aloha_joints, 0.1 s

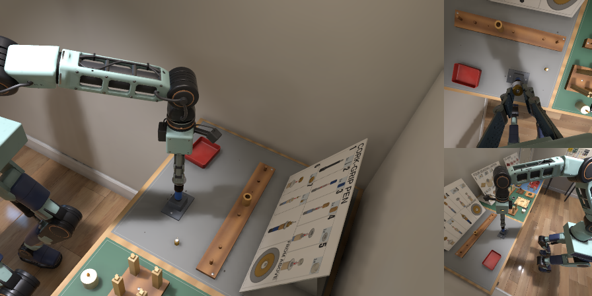R joints 9 43 36 67 -24 77 -172, 616 116 158, 0 0 -100, 30 -95 0, 24. Torso joints 262. Base. Camera 828 -483 963, -12 66 -74, 95 29 11
[0.151, 0.743, 0.631, 1.172, -0.421, 1.348, -3.009, 0.17, 0.262, 0.000, 0.000, 0.000]

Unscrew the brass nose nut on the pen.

[0.154, 0.742, 0.633, 1.172, -0.420, 1.348, -3.018, 0.09, 0.262, 0.000, 0.000, 0.000]
